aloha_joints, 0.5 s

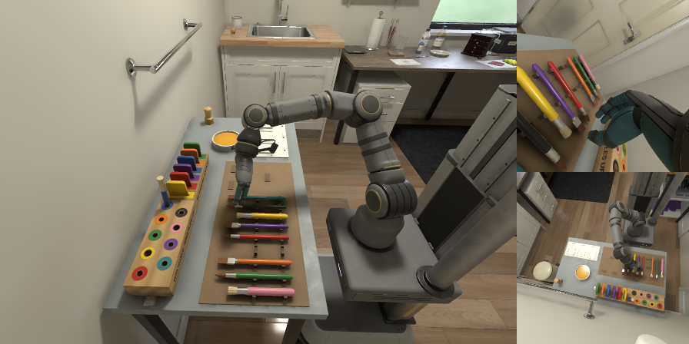R joints 76 47 90 95 -5 63 -89, 481 19 95, 27 12 -95, -1 99 13, 23, tips 13 22 105, 20 57 105, 5 57 105. Torso joints 328. Base. Camera 424 461 577, 1 -75 -66, -100 -2 1
[1.332, 0.828, 1.564, 1.664, -0.088, 1.098, -1.561, 0.28, 0.013, 0.022, 0.105, 0.020, 0.057, 0.105, 0.005, 0.057, 0.105, 0.328, 0.000, 0.000, 0.000]

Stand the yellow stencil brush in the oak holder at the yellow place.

[1.220, 0.887, 1.424, 1.610, -0.066, 1.264, -1.474, 0.29, 0.013, 0.021, 0.105, 0.020, 0.057, 0.105, 0.005, 0.057, 0.105, 0.328, 0.000, 0.000, 0.000]
